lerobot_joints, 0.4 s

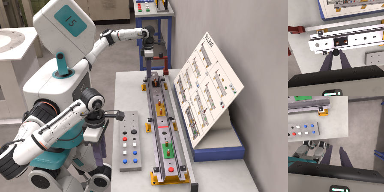R joints 137 72 -104 114 116 -112 45, 338 -349 214, 0 0 -100, 0 -100 0, 31. L joints 123 79 -103 105 -78 106 -140, 383 429 141, 0 -1 -100, 24 -97 1, 28. Torso joints 297. Base. Camera 648 -1070 982, -16 82 -55, 98 18 -3
{"right_j1.pos": 137.0, "right_j2.pos": 72.2, "right_j3.pos": -104.0, "right_j4.pos": 113.6, "right_j5.pos": 116.2, "right_j6.pos": -112.2, "right_j7.pos": 44.6, "right_grip.pos": 24, "left_j1.pos": 122.7, "left_j2.pos": 79.2, "left_j3.pos": -103.1, "left_j4.pos": 104.7, "left_j5.pos": -78.5, "left_j6.pos": 106.4, "left_j7.pos": -139.5, "left_grip.pos": 22, "t1.pos": 297.1, "forward.pos": 0.0, "left.pos": 0.0, "turn_left.pos": 0.0}

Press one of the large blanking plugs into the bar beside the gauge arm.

{"right_j1.pos": 137.0, "right_j2.pos": 72.1, "right_j3.pos": -104.0, "right_j4.pos": 113.6, "right_j5.pos": 116.2, "right_j6.pos": -112.2, "right_j7.pos": 44.6, "right_grip.pos": 24, "left_j1.pos": 121.1, "left_j2.pos": 80.5, "left_j3.pos": -101.5, "left_j4.pos": 90.7, "left_j5.pos": -84.6, "left_j6.pos": 108.9, "left_j7.pos": -155.4, "left_grip.pos": 15, "t1.pos": 297.0, "forward.pos": -0.1, "left.pos": 0.0, "turn_left.pos": 0.0}
